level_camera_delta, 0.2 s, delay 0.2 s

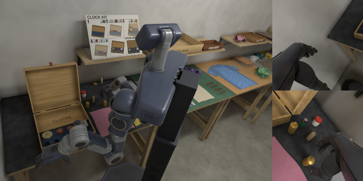R -93 920 1107, 0 100 0, -79 0 61, 46, tips 15 16 124, 24 77 125, 6 77 125, -10 40 66, -22 39 60. L -241 801 481, 0 100 1, 100 0 6, 96, tips 15 12 123, 21 -106 124, 4 -106 125, -13 -107 122, -28 -104 102. Base. Camera 996, 9 59 80, 99 -15 0

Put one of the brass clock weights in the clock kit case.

R500510500500500500499t500500500i500500500m500500500r500500499l500500500 L500500500 B500500500
